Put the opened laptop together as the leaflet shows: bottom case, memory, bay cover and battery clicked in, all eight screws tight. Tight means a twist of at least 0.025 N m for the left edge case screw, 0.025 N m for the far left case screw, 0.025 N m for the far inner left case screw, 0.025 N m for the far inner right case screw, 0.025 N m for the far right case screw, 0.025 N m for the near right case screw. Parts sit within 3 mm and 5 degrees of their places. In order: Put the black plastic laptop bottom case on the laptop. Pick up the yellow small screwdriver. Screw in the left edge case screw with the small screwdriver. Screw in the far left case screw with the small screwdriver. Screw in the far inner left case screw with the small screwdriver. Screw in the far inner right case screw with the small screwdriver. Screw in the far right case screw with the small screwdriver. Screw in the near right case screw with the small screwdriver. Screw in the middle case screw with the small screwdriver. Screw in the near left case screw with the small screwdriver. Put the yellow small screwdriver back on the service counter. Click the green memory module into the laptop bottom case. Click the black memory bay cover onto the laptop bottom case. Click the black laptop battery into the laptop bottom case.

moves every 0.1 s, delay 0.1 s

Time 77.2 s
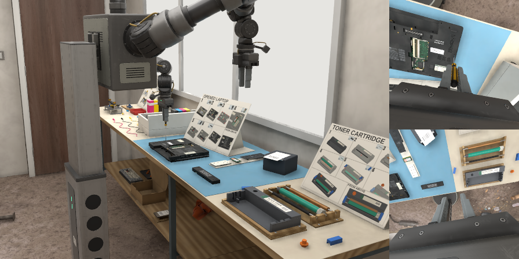C514 R546560650500600500548500412030e541470592 L457631815500600500463500593014e403535818

L500504499500562500500
L500504499500563500500
L500504499500563500500
L500504499500562500500e504493501
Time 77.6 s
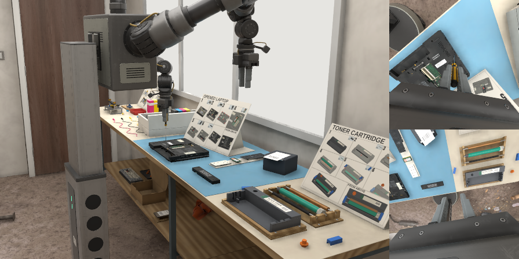C514 R546560650500600500548500412030e541470592 L457631815500600500545500589014e404533818

L499504499500563500500
L500504500499563500500
L499504500499563500500
L500504500499563500500
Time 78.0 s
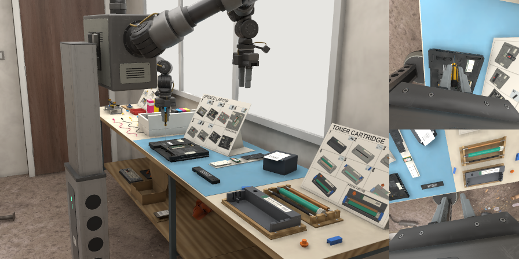C514 R546560650500600500548500412030e541470592 L457631815500600500597500524014e406530819

L499504499500562500500e504494500
L499504499500563500500e503491501
L500504500499563500500
L499504501499562500500
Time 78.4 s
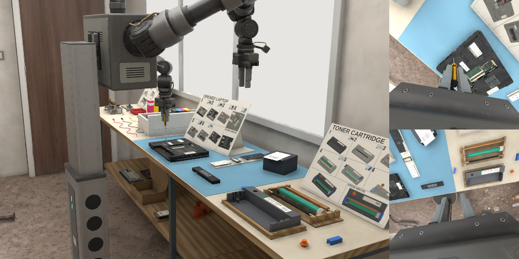C514 R546561650500600500548500412030e541470592 L457631814500600501582500443014e407527819

L499504501499563500500
L499504501499563499500
L500504500500562500500e504492500
L500504500500563500500e506491500
